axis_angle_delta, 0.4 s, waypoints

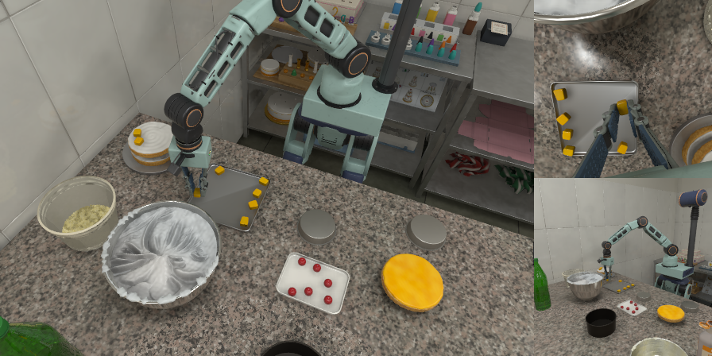R 538 -268 948, -1 0 -100, 29 -96 0, 19. Base. Camera 1096 137 1784, -61 -22 -76, -37 93 3

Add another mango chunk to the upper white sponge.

position: -6.0 -12.5 3.4; rotation: 0.00 -0.01 -1.00 8.0; gripper: 1.8
base: 0.0 0.0 0.0
